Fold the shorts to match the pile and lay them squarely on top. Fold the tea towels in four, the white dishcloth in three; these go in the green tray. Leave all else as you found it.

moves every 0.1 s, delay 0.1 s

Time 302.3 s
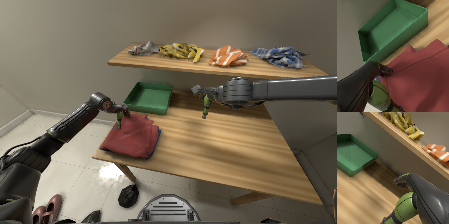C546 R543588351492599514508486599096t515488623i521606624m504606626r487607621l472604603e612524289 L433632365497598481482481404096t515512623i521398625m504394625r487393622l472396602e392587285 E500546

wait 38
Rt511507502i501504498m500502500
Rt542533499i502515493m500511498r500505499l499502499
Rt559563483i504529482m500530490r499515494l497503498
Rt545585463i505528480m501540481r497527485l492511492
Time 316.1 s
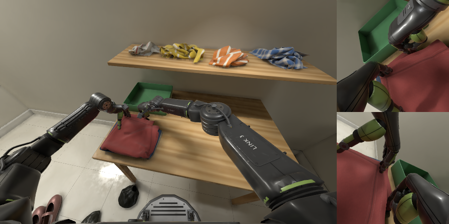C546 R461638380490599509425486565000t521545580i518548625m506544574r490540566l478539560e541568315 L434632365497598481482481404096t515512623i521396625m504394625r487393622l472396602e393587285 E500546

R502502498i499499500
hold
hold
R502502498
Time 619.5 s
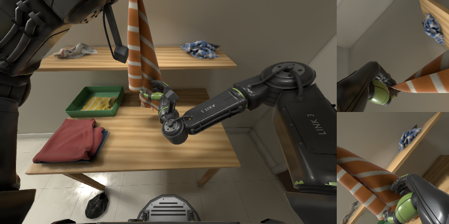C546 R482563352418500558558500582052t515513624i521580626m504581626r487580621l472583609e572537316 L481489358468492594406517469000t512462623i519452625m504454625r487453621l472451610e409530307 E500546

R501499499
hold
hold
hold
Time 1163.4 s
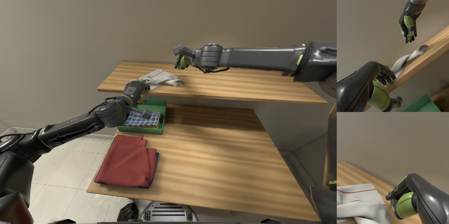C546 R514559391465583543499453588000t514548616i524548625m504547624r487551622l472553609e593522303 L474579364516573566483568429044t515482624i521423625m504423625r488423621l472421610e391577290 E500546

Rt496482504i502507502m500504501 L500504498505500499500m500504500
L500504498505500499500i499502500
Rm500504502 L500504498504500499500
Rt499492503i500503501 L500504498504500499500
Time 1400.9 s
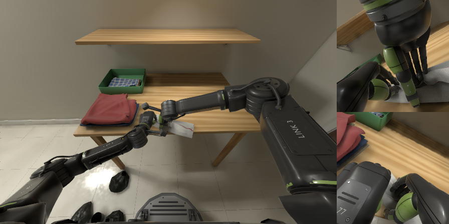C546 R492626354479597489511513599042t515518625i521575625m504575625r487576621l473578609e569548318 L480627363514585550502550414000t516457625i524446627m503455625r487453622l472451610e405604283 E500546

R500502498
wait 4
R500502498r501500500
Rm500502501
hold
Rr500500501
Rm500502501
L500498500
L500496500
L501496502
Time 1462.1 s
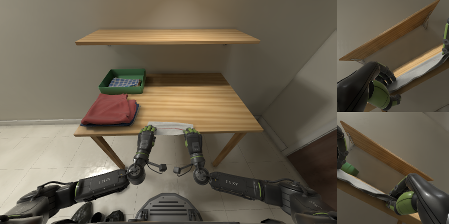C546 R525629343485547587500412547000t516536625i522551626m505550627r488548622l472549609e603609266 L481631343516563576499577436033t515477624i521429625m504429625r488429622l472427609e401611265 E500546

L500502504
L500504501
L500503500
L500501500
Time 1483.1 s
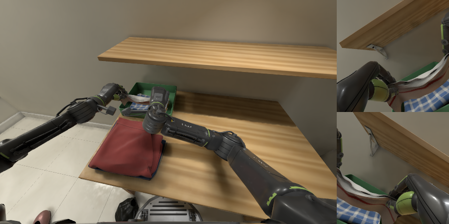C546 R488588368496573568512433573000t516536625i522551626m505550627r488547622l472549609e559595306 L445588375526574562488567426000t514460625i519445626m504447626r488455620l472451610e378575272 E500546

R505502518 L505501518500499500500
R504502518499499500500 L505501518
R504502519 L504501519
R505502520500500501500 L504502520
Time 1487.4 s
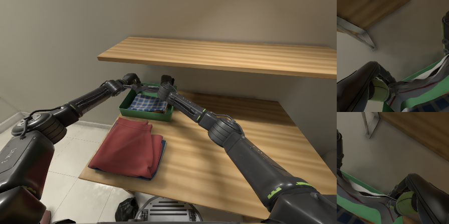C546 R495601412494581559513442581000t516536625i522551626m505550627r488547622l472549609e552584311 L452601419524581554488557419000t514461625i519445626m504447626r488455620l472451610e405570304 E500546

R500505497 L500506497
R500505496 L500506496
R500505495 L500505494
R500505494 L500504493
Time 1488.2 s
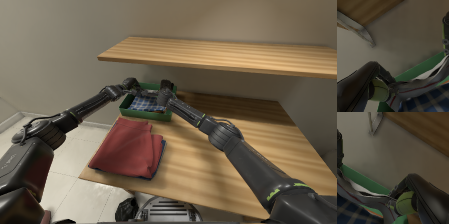C546 R494607407494581559513442581000t516536625i522551626m505550627r488547622l472549609e553588309 L451607414524581554488558419000t514461625i519445626m504447626r488455620l472451610e402575301 E500546

R501503493 L500503492
R500503494499500501500 L500503493499501501500
R499503493 L500503493
R500502494499500500500 L500501494
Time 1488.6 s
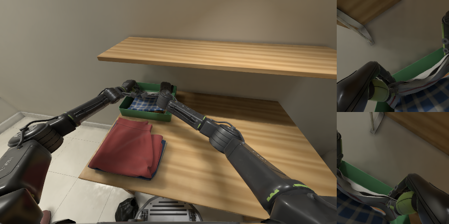C546 R494609404493582557513444582000t516536625i522551626m505550627r488547622l472549609e554590308 L450609412524582552486556418000t514461625i519445626m504447626r488455620l472451610e400576299 E500546

R501501496 L501501496
hold
hold
L501498499
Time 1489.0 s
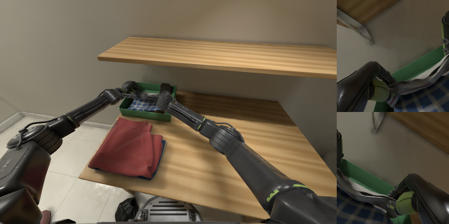C546 R494609404493582557513444582000t516536625i522551626m505550627r488547622l472549609e554590308 L450609411524582552487556418000t514461625i519445626m504447626r488455620l472451610e400577298 E500546

hold
hold
hold
hold
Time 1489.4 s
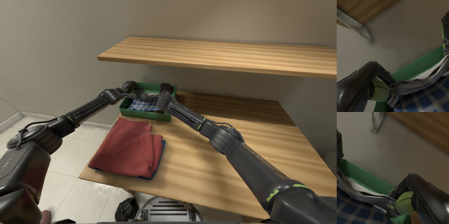C546 R494609404493582557513444582000t516536625i522551626m505550627r488547622l472549609e554590308 L450609411524582552486556418000t514461625i519445626m504447626r488455620l472451610e400577298 E500546

hold
hold
hold
hold
hold
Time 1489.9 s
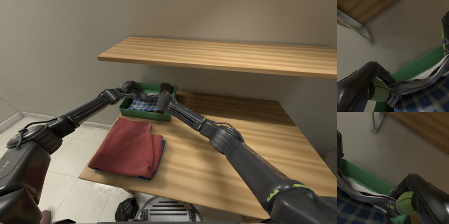C546 R494609404493582557513444582000t516536625i522551626m505550627r488547622l472549609e554590308 L450609411524582552486556418000t514461625i519445626m504447626r488455620l472451610e400577298 E500546

hold
hold
hold
hold
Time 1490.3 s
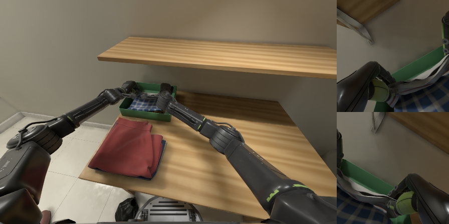C546 R494609404493582557513444582000t516536625i522551626m505550627r488547622l472549609e554590308 L450609411524582552486556418000t514461625i519445626m504447626r488455620l472451610e400577298 E500546

hold
hold
hold
hold
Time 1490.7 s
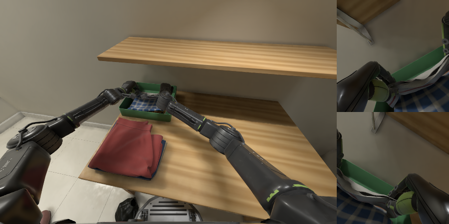C546 R494609404493582557513444582000t516536625i522551626m505550627r488547622l472549609e554590308 L450609411524582552486556418000t514461625i519445626m504447626r488455620l472451610e400577298 E500546

hold
hold
hold
hold
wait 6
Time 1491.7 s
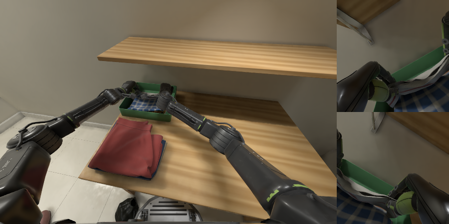C546 R494609404493582557513444582000t516536625i522551626m505550627r488547622l472549609e554590308 L450609411524582552486556418000t514461625i519445626m504447626r488455620l472451610e400577298 E500546

hold
hold
hold
hold
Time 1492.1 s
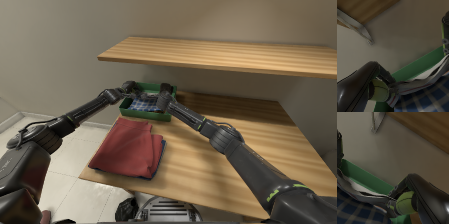C546 R494609404493582557513444582000t516536625i522551626m505550627r488547622l472549609e554590308 L450609411524582552486556418000t514461625i519445626m504447626r488455620l472451610e400577298 E500546

hold
hold
hold
hold
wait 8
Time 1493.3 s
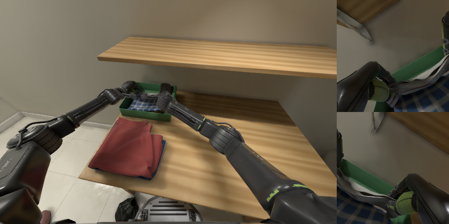C546 R494609404493582557513444582000t516536625i522551626m505550627r488547622l472549609e554590308 L450609411524582552486556418000t514461625i519445626m504447626r488455620l472451610e400577298 E500546

hold
hold
hold
R501500497 L500500496
R500502495 L500502494499500500500
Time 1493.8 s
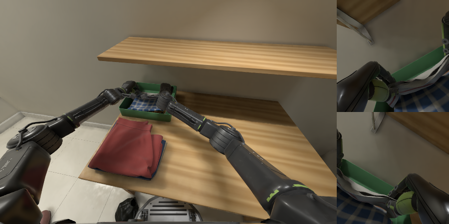C546 R494609404493582557513444582000t516536625i522551626m505550627r488547622l472549609e554591308 L450609411524582552486556418000t514461625i519445626m504447626r488455620l472451610e400577298 E500546

R500503494 L500503493
R500504493499500500500 L501503493
R500504493 L500504493499500500500
R500504493 L499504493
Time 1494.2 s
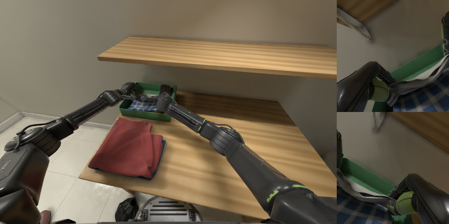C546 R494611402493582556513445582000t516536625i522551626m505550627r488547622l472549609e555592307 L450611408524582552487556418000t514461625i519445626m504447626r488455620l472451610e399578297 E500546

R500505493499500501500 L500504493499500501500
R500506492498500501500 L500505492
R500505492 L500506492498500500500
R500505493498500500500e502500500 L500506493
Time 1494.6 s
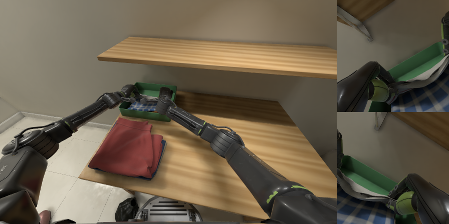C546 R493614398493583555514446583000t516536625i522551626m505550627r488547622l472549609e555594306 L449614405524583550486554417000t514461625i519445626m504447626r488455620l472451610e397580294 E500546

R500506494498500500500 L501504493498500500500
R501505494 L500505493
R500505494499500500500 L499505494498500501500
R500504494498500500500 L500505494
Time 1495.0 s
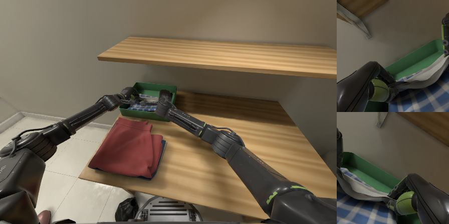C546 R493617396493584553514448584000t516536625i522551626m505550627r488547622l472549609e556595305 L449617403524585548486552415000t514461625i519445626m504447626r488455620l472451610e396580293 E500546

R500504494 L501503495
R501503495499500501500 L501503495499500500500
R501502497
L501499498
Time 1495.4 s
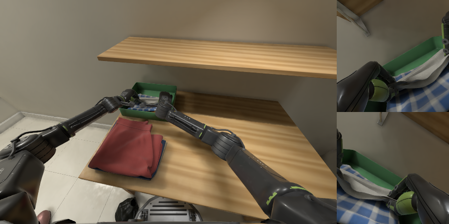C546 R492619394492585551514450585000t516536625i522551626m505550627r488547622l472549609e556596305 L448619401523586546486550415000t514461625i519445626m504447626r488455620l472451610e395581292 E500546

hold
R500498499 L500499499
hold
hold
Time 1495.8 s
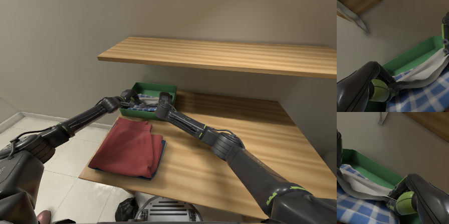C546 R492619394492586551514450586000t516536625i522551626m505550627r488547622l472549609e556596305 L448619401523586546486550414000t514461625i519445626m504447626r488455620l472451610e395581292 E500546

hold
Rt502526489i498488495m499494496r499503501l500503501 Lt504476489i501513494m500506496r500496501l499497500
Rt500508496i499503499m499506498r500507500l500508501 L501499498t502494496i502500498m500496498r500492501l498487501
Rt499493499i499509499m499516499r500518500l499518500 Lt501510499i501486500m500489499r499480502l500485500
Rt499488499i499516500r500515500l500518499 Lt501515500i500487500m500487500r500484501l501485500
Rt499485500i499517499m500513499r500509499 Lt501517500i499488499m500488500r500490500l501492499
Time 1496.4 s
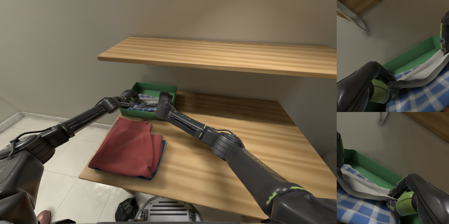C546 R492619394492586551514450586007t515536624i521556625m504560625r488559622l471561610e556596305 L448619400523586546486550415010t515463623i521438626m504439625r487441622l471438610e395581292 E500546

Rt500492500i500510500m500506499r500506500 Lt500508500i500496499m500495500r500494500l501494499
Rt500498500i500502500m500502500l501502500 Lt500502500i500499500
Li500501500
R501498498 Li500501500l500499500
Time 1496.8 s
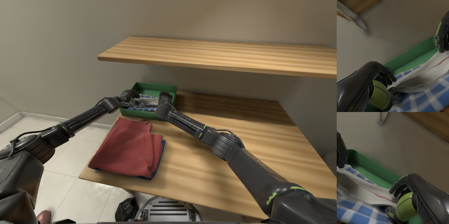C546 R492619394492586551514450586028t515525624i521569625m504568625r488568622l472570609e556596305 L448619400523586546486550414029t515475624i521431625m504432625r487433622l473430609e395581292 E500546

Li500501500
R501498498 L501499499
L501499498
hold
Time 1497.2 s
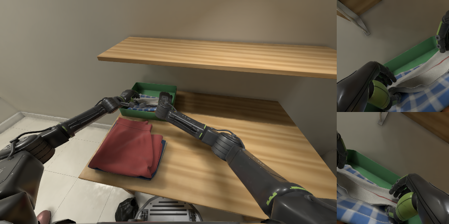C546 R492619393492586551514450586027t515526624i521568625m504568625r488568622l473571609e556596305 L448619400523586546486550414028t515475624i521432625m504432625r487432622l473430609e395581292 E500546

R501498498 L501499498
hold
R500498498 L500499498
R500498499
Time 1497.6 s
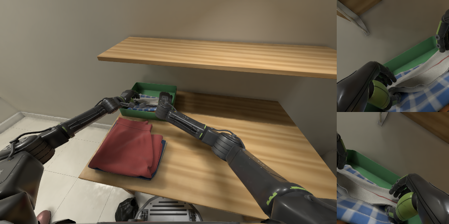C546 R492619393492586551514450586027t515526624i521568625m504568625r488568622l473571609e556596304 L448620400523586546486550414028t515475624i521432625m504432625r487432622l473430609e395581292 E500546

L501499499
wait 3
R501498498 L501499498
R501498496 L500498496
R500498496 L500498496
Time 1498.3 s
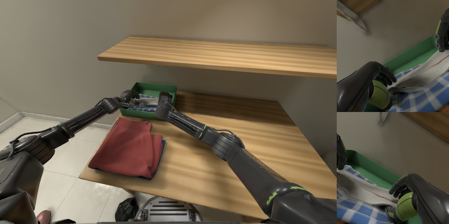C546 R492618393492586551514450586027t515526624i521568625m504568625r488568622l473571609e557596304 L448620400523586546486550414028t515475624i521432625m504432625r487432622l473430609e395581291 E500546

R500498496 L500498496
R500497496 L500498496
R501497496 L500498496
R500497495 L500498495
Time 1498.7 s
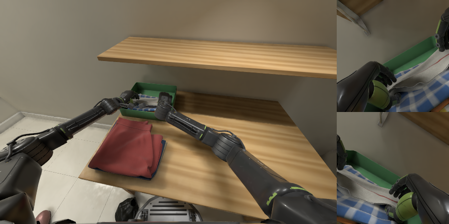C546 R492618391492585551514450585027t515526624i521568625m504568625r488568622l473571609e557597304 L448619398523586546486550414028t515475624i521432625m504432625r487432622l473430609e394582290 E500546

R500497495 L500497495
R500497496 L500497496
R501497497 L501497497
R501497497 L501497497
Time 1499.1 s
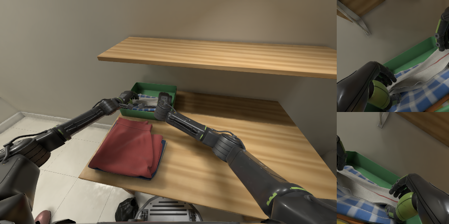C546 R491617390492585551514450585027t515526624i521568625m504568625r488568622l473571609e557597304 L448619397523586546486550414028t515475624i521432625m504432625r487432622l473430609e393582289 E500546

R501497497 L500497497
hold
L501499498
hold
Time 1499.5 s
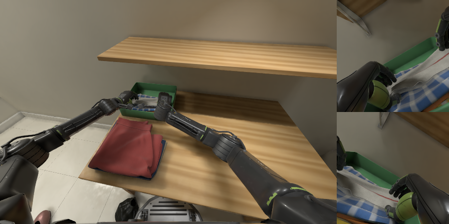C546 R491616389492586551514450585027t515526624i521568625m504568625r488568622l473571609e557597304 L447618396523586546486550414028t515475624i521432625m504432625r487432622l473430609e392582289 E500546

hold
R501496496 L500493497
R501493494 L500488495
R501491492 L500485493
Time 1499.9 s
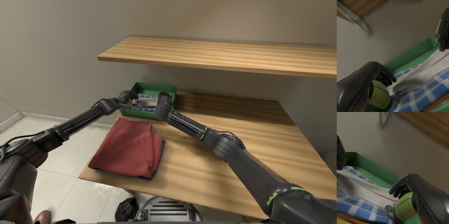C546 R491615388492585551514450585027t515526624i521568625m504568625r488568622l473571609e558597304 L447616395523585546486550415028t515475624i521432625m504432625r487432622l473430609e391581288 E500546

R501490492500500499500 L500484492
R500488491 L499483491
R500486491e502495503 L500484491e493490497
R500485492 L500486492e494491497
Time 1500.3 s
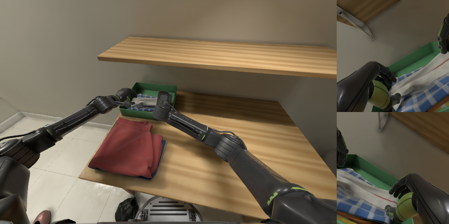C546 R491610385493586551513450586027t515526624i521568625m504568625r488568622l473571609e559597304 L447610392523585546486550415028t515475624i521432625m504432625r487432622l473430609e388577286 E500546

R499486493 L500489493e495494497
R500491495 L500492495e497497498
Le499498500
hold
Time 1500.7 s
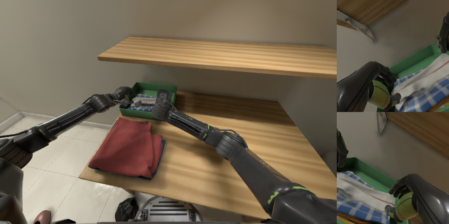C546 R491607383493586551513450585027t515526624i521568625m504568625r488568622l473571609e559596305 L446607390523585546486550415028t515475624i521432625m504432625r487432622l473430609e386576285 E500546

hold
R502494492 L499494493501499500500
R504488485501500500500 L497488486
R505485481 L496485483501500500500
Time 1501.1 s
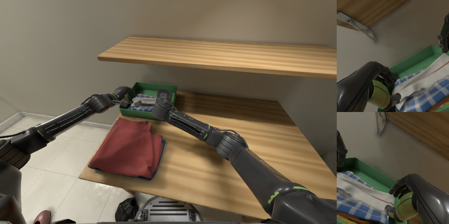C546 R492604380493585552513449585027t515526624i521568625m504568625r488568622l473571609e560596304 L445605387523585547487551415028t515475624i521432625m504432625r487432622l473430609e385575283 E500546

R506486481502500500500 L496485483
R507487481 L496486483501500500500
R508486479501500500500 L495486482502500500500
R510485478502500500500e510499499 L495486481502500500500
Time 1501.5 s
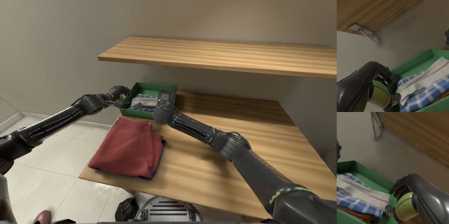C546 R494598371493584554513447584027t515526624i521568625m504568625r488568622l473571609e563597304 L443599380523584549487553416028t515475624i521432625m504432625r487432622l473430609e380572277 E500546

R511486477502500499500 L495485480502500500500
R512487476502500499500 L495486479502501500500
R514487476502500499500 L494487479503501500500
R514487476503500500500 L494487481503500499500
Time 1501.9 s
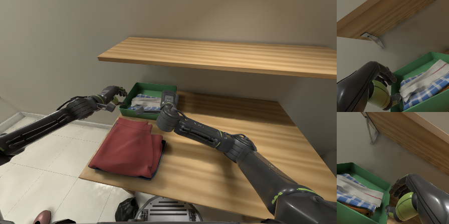C546 R499593361493582557513444582027t515526624i521568625m504568625r488568622l473571609e568598302 L440593372524582552487556418028t515475624i521432625m504432625r487432622l473430609e375569269 E500546

R515488477503500500500 L495488481502500499500
R516490478502500499500 L495488482502500500500
R516490479502500499500e512498498 L495489483502500500500
R515491481502500500500e512498499 L495491485502500500500
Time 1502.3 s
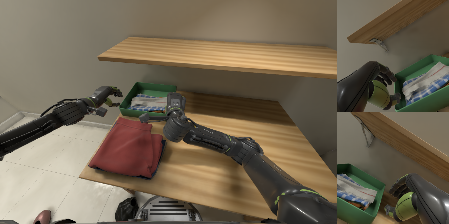C546 R506588352494580560512441580027t515526624i521568625m504568625r488568622l473571609e574599301 L437588364524580555488559420028t515475624i521432625m504432625r487432622l473430609e371564261 E500546

R515492482502500500500 L496492486502500500500
R515494483 L497493487502500499500
R514494485502500500500 L497493489502500499500
R509496491 L498496493
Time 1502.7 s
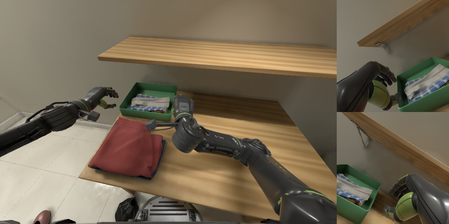C546 R512585345494578562512438578027t515526624i521568625m504568625r488568622l473571609e579599299 L435585359525578558488562422028t515475624i521432625m504432625r487432622l473430609e369561256 E500546

L500498497
hold
hold
R505500499499500500500t500494500i500506500m500506500r500506500l500506500 L500499498t500506500i500493500m500493500r500493500l500493500
